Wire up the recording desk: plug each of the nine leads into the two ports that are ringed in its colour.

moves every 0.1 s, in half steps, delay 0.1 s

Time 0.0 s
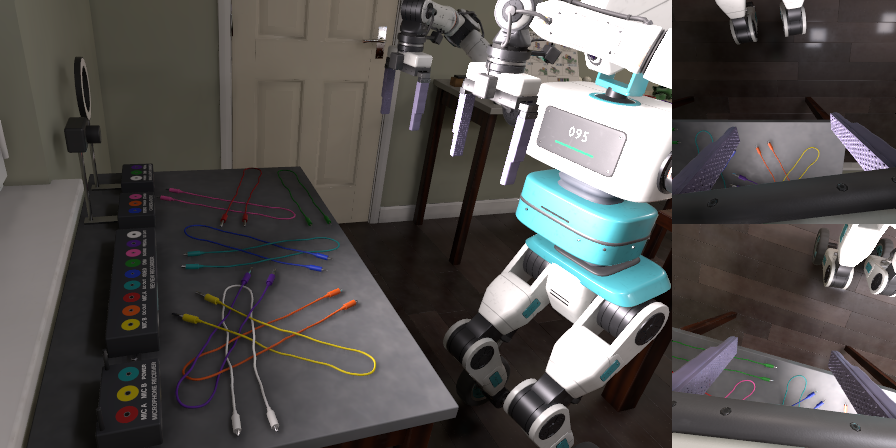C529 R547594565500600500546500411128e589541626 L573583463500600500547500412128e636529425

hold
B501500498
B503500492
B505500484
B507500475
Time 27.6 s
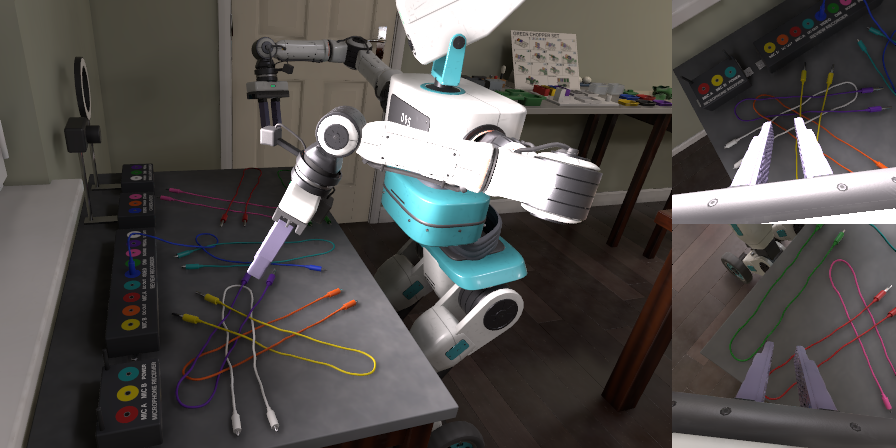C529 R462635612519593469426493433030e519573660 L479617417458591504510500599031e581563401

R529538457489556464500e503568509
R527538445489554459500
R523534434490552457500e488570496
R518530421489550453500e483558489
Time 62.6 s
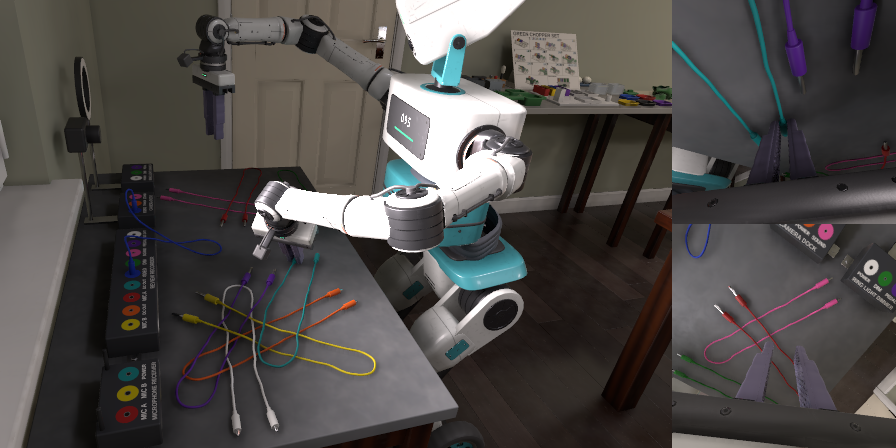C529 R427617568500600500430500572030e483553617 L490662498515582556403500525011e538588416

L490438495494504502500
L477426485489508504500
L455420470477518506500
L433420457464528513500
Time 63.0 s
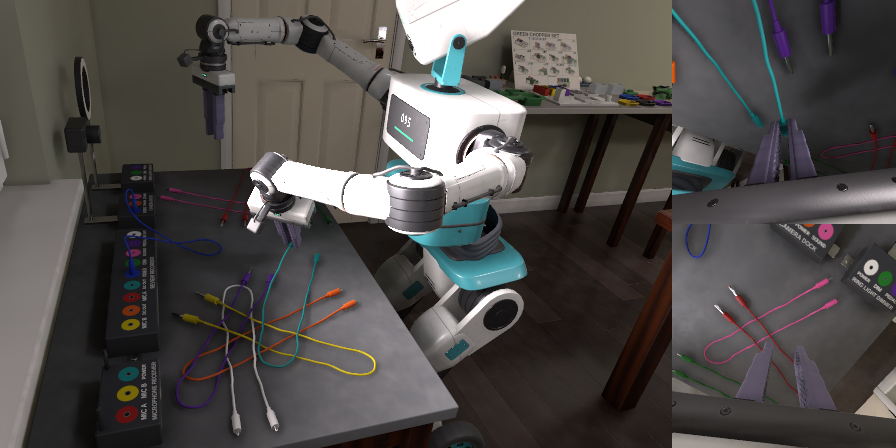C529 R427617568500600500430500572030e483553617 L485646494515587546405500532011e535578420

L422432450456536518500
L418448445453538524500
L415462444455538527500
L415470444457538533500
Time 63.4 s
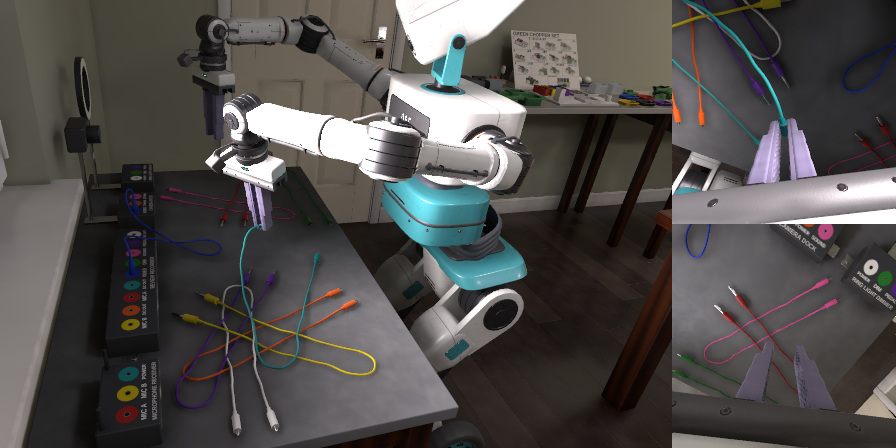C529 R427617569500600500430500572030e483553617 L467634483508599512418500557011e525565435

L415478444458538537500
L415484444461538538500
L415488444466538540500e509476501
L415492444469538543500
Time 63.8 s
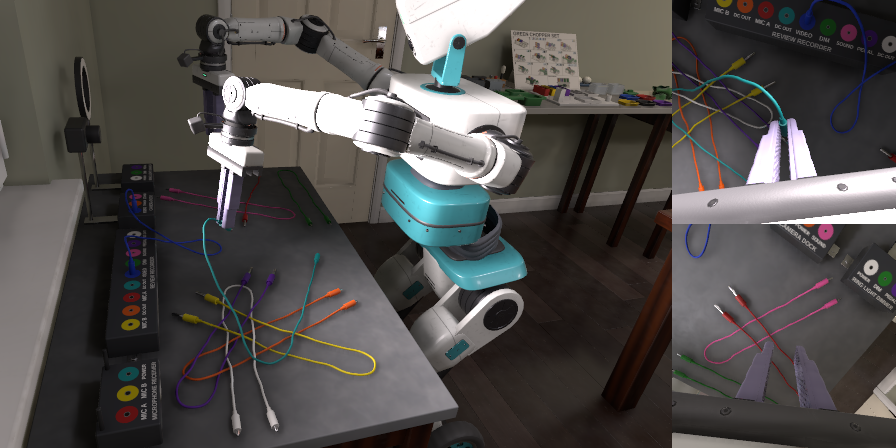C529 R427617569500600500430500572030e483553617 L449630471480597484438500578011e525559439

L415498442472538545500
L413504445474538546500
L413510443477538549500
L413518445482538549500
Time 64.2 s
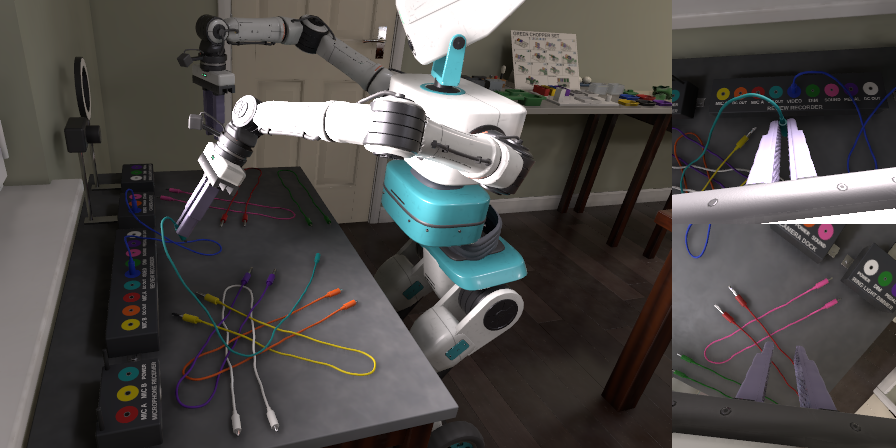C529 R427617569500600500430500572030e483553617 L430630458443579476462500593011e529560432

L420532451489534545500
L431546457492528537500
L453554470494518524500e500554483
L474554482498510511500
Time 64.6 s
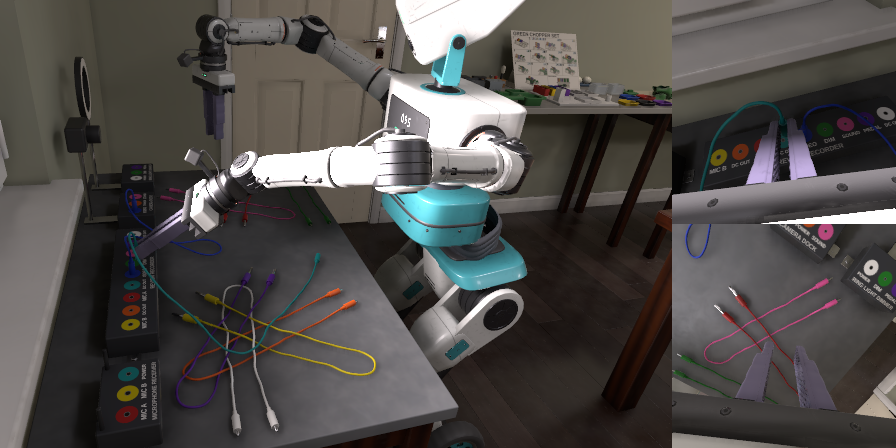C529 R426617568500600500430500572030e483553617 L415638448420559486482500598011e531572425

L489544493
L497532497
L498516501
hold
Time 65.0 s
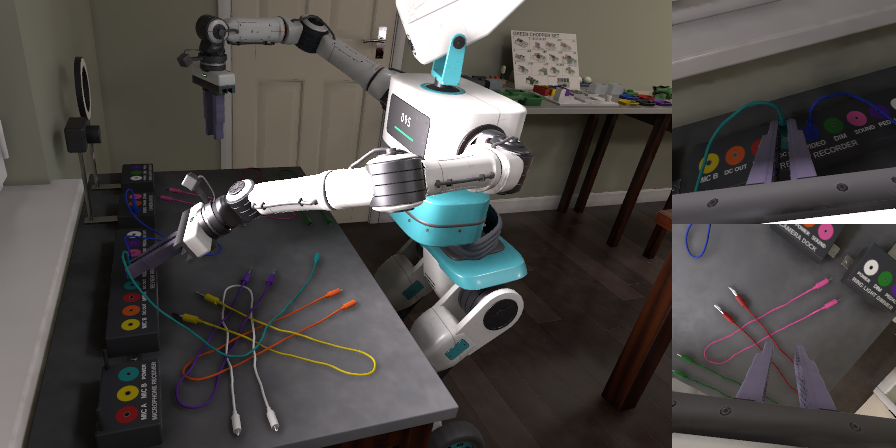C529 R427617569500600500430500572030e483553617 L413645447419557487484500599011e530577425

hold
hold
L501506497
L502512495
L503516497
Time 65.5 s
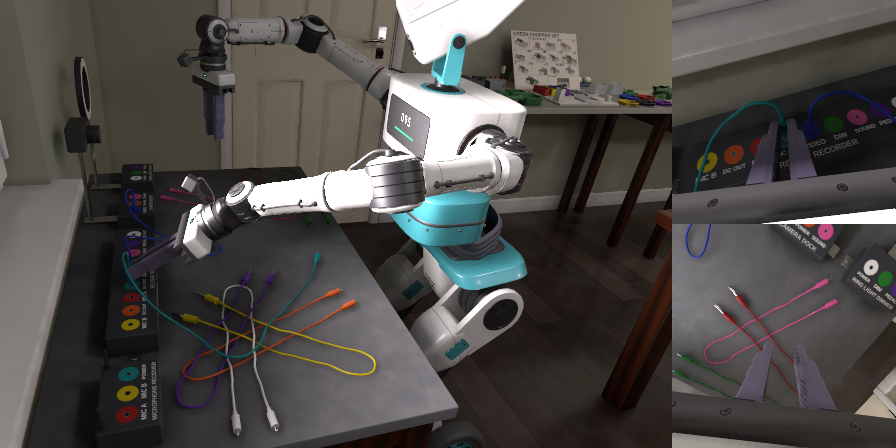C529 R427617569500600500430500572030e483553617 L413647447419558487484500599011e530578425

L502516499
L504522499
L504528499
L502524499
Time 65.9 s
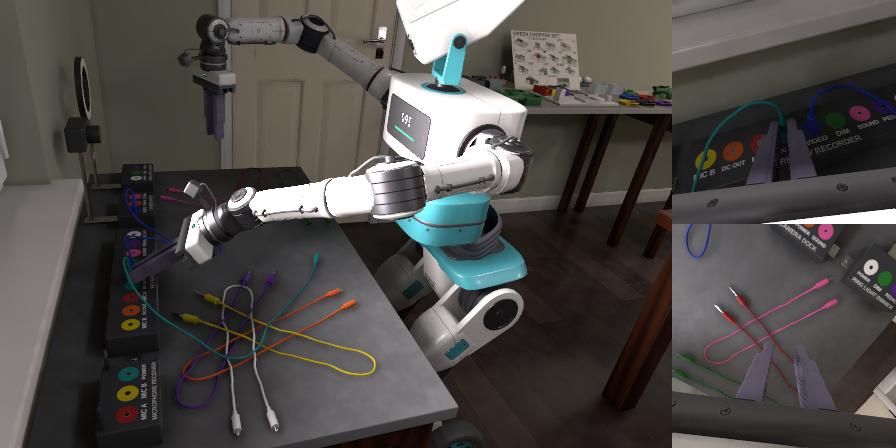C529 R427617569500600500430500572030e483553617 L414648447418556487484500599011e530581424

hold
hold
hold
L504534499
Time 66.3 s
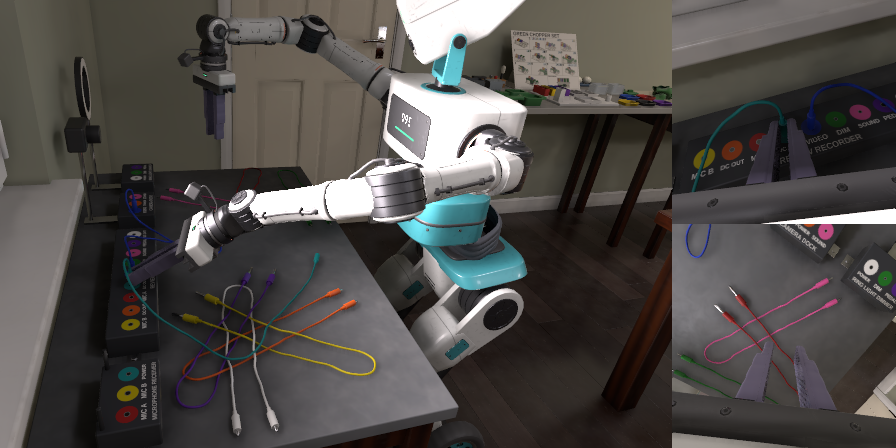C529 R427617569500600500430500572030e483553617 L414649447418556487484500599011e530581424

L504548499e494518507
L504548499
L506544498
L504524499
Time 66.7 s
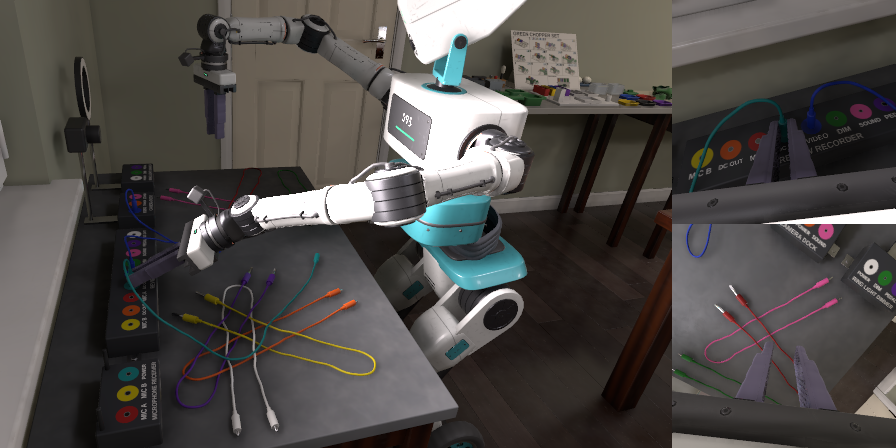C529 R427616569500600500430500572030e483553617 L414650447417554487484500599011e530583424

L502508499
L500498500
L500494500
L500498500
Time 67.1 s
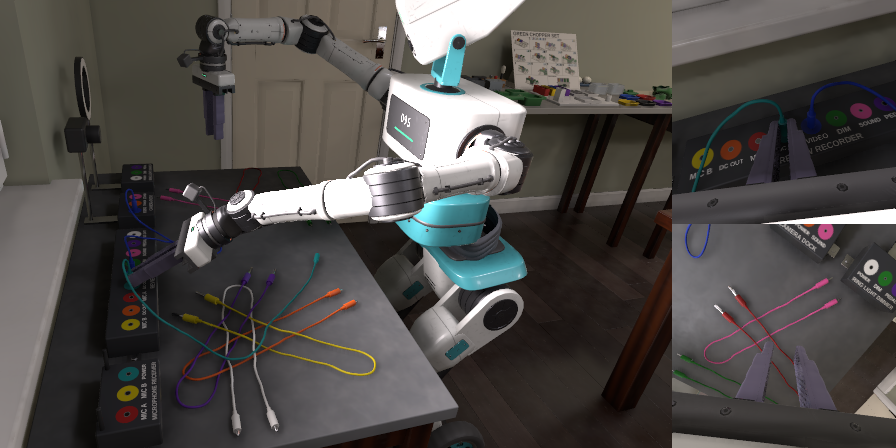C529 R426617569500600500430500572030e483553617 L413650447419558487484500599011e529580425

L500502500
L500504500
hold
hold
